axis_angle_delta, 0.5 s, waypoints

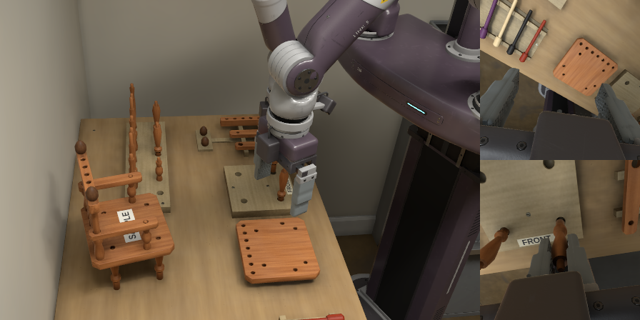R 256 -214 110, 0 0 -100, -41 -91 0, 20. L 495 106 308, 0 0 -100, 0 -100 0, 94. Base. Camera 970 667 925, -45 -65 -61, -84 53 6

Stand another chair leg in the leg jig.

right position: -0.1 0.0 -0.6; gripper: 0.0
left position: 0.0 0.0 0.0; rotation: -0.51 -0.86 0.05 0.1
base: 0.0 0.0 0.0
